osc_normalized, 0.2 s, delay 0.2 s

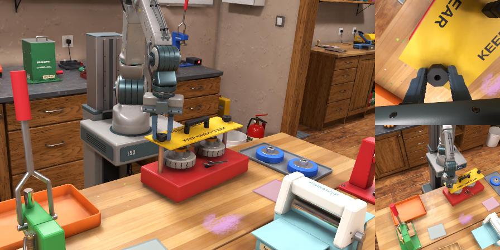R 449 -138 181, 1 0 -100, 67 74 0, 31. Base. Camera 1319 -788 599, -72 61 -33, 63 77 7

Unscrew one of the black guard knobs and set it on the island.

[0.000, 0.000, 0.000, 0.000, 0.000, 0.000, 0.17, 0.000, 0.000, 0.000]
